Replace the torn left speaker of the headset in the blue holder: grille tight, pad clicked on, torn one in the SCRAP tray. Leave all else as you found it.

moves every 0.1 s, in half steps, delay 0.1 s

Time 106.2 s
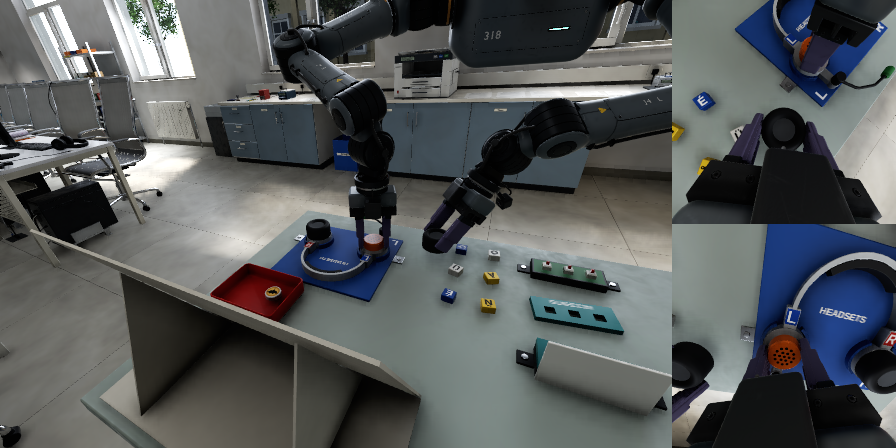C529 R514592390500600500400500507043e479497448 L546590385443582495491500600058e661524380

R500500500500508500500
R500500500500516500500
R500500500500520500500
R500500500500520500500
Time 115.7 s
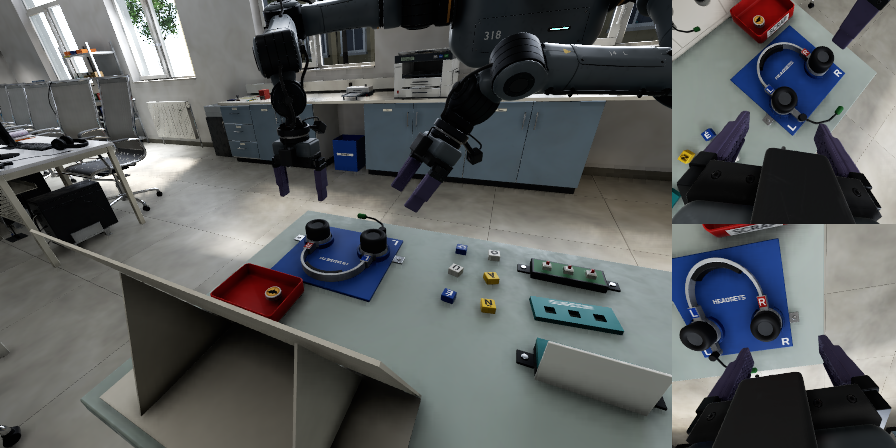C529 R475570412500600500409500542093e469478481 L530565391443582495491500600094e643515380

hold
hold
hold
hold
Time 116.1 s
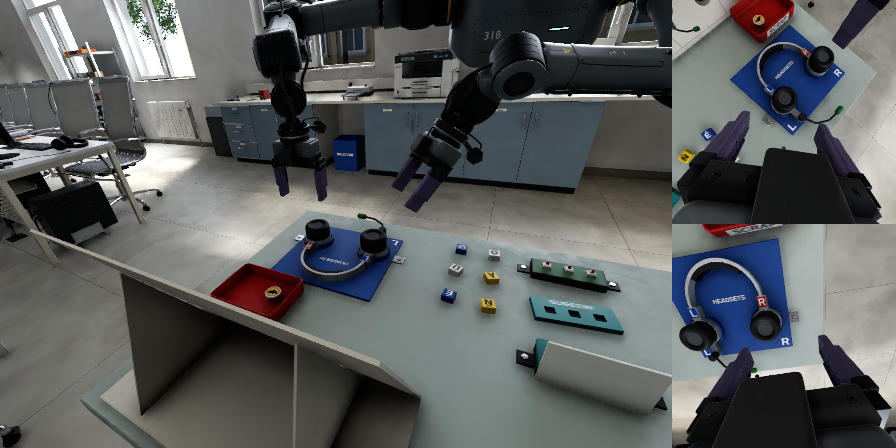C529 R475570412500600500409500542093e469478481 L530565391443582495491500600094e643515380

hold
hold
hold
hold
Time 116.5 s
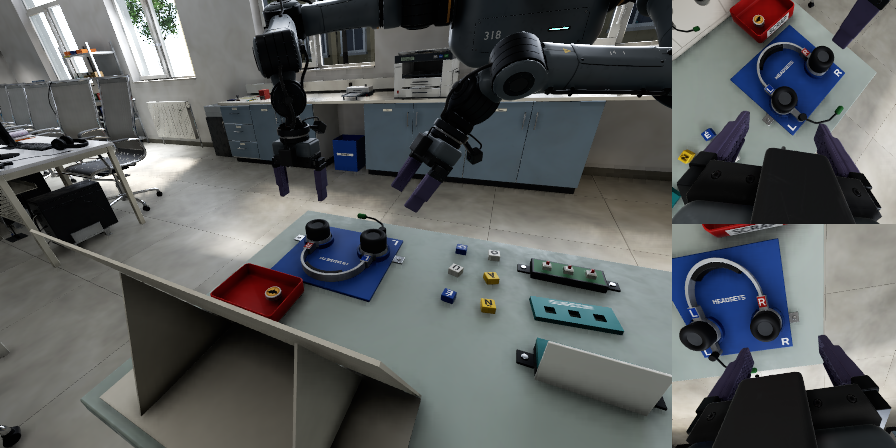C529 R475570412500600500409500542093e469478481 L530565391443582495491500600094e643515380

done
